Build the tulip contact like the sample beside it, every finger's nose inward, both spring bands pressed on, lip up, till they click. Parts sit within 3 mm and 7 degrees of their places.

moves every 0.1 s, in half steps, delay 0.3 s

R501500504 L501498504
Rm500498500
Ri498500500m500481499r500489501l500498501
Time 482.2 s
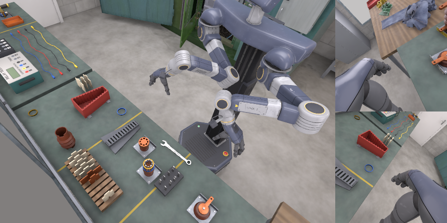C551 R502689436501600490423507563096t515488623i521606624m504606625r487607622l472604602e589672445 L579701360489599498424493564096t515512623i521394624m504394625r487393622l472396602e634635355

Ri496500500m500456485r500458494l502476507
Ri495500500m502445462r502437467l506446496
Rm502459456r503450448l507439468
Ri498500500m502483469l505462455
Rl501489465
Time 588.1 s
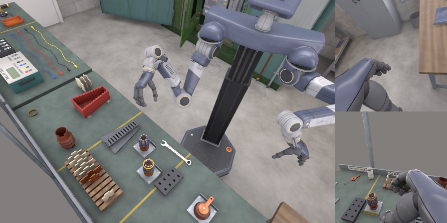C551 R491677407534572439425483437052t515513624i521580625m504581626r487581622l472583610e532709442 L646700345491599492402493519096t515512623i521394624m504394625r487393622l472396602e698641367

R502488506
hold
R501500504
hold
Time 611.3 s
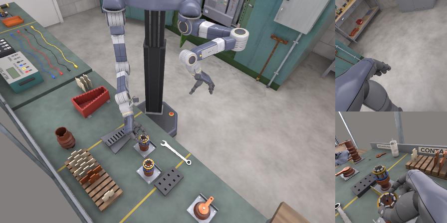C551 R481734388570564468463495407021t523521624i517570625m506543566r491540559l479540553e442716505 L560700444494599490402493483096t515512623i521394624m504394625r487393622l472396602e601641482

Rt494512498i499492499r499501499l500501499
Rt494514497i499490498m500501499
Rt494515497i500489498r500501499
Rr500502499
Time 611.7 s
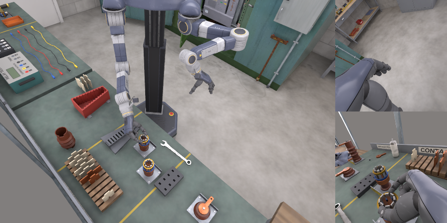C551 R481734388570563468463494407022t523520624i517570625m506544563r490541557l478541551e442716505 L560700444495599490402493483096t515512623i521394624m504394625r487393622l472396602e601641482

R505538505t494514498i500491499m500500501r500501500
R505522505t493507499i499497500m500499505r500498502l500499501
R505500505t492499500i498504501m500501507r500498505l501498506
R505472503t493496500i498506500m500499509r500498509l500498505
R498446509t494495500i498507500m500499507
R490430517i499504500m500499504r500500504l500500502
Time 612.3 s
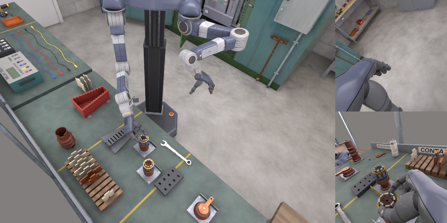C551 R481734388570564469463495407021t522521624i517571625m506544566r490541557l478541552e442716505 L560701443494599490402493483096t515512623i521394624m504394625r487393622l472396602e601641482

R479436529
R467444538r500500501l501500502
R457450547
R450448553l500500502
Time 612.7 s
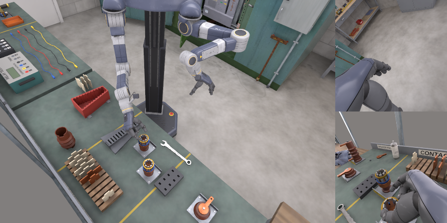C551 R481723390569565470463497407028t515517624i515577625m506543574r490540565l478539557e442716505 L560701443494599490402493483096t515512623i521394624m504394625r487393622l472396602e601641482

R450450553
R453452550l500500501
R462460543
R470468535
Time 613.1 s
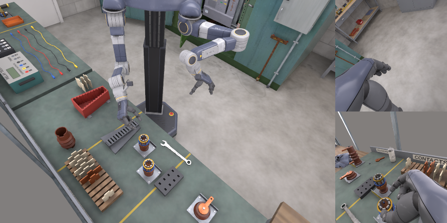C551 R471712400569566470463497407029t515516624i515577625m506543574r490540566l479539559e440718510 L560701443494599490402493483096t515512623i521394624m504394625r487393622l472396602e601641482

R476476527
R482482519
R489488513
hold
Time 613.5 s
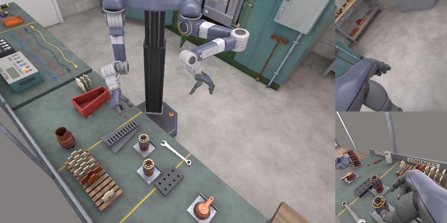C551 R464704409569565470463497407029t515516624i515577625m506543574r490540566l479539560e438719512 L560701443494599490402493483096t515512623i521394624m504394625r487393622l472396602e601641482

hold
hold
hold
hold
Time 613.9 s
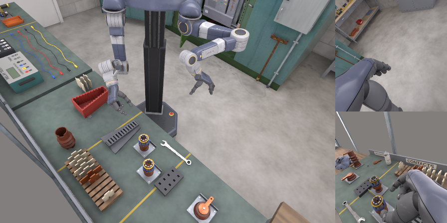C551 R462702411569566470463497407029t515516624i515577625m506543574r490540566l479539560e438719512 L560701443494599490402493483096t515512623i521394624m504394625r487393622l472396602e601641482

R500500500
hold
hold
hold
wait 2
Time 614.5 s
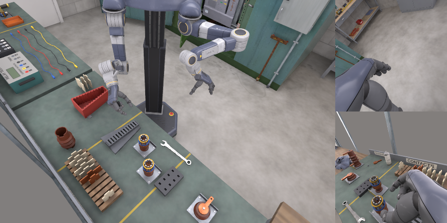C551 R462702410569565470463497407029t515516624i515577625m506543574r490540566l479539560e438719512 L560701443494599490402493483096t515512623i521394624m504394625r487393622l472396602e601641482

hold
hold
hold
hold
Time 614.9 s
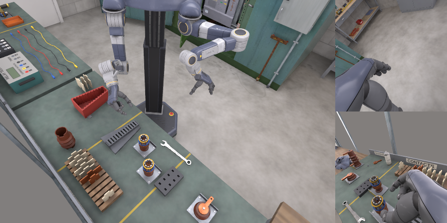C551 R462702410569565470463497407029t515516624i515577625m506543574r490540566l479539560e438719512 L560701443494599490402493483096t515512623i521394624m504394625r487393622l472396602e601641482

hold
hold
hold
hold
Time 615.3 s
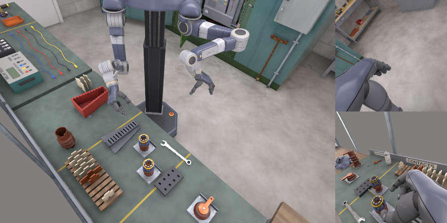C551 R462702410569565470463497407029t515516624i515577625m506543574r490540566l479539560e438719512 L560701443494599490402493483096t515512623i521394624m504394625r487393622l472396602e601641482

done
